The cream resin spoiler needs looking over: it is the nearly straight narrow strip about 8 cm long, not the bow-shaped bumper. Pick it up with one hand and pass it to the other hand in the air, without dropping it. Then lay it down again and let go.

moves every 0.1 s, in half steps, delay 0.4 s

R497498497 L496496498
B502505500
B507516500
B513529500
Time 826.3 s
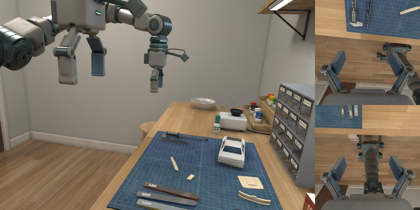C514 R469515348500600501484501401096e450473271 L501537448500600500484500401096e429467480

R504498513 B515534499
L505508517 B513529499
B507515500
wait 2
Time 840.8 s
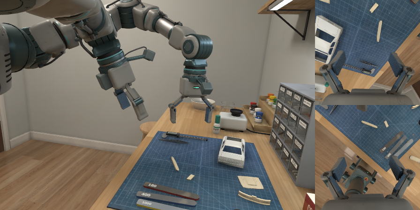C514 R486541389535591520551500414096e465482298 L527553409500600500401500485096e472470460

done
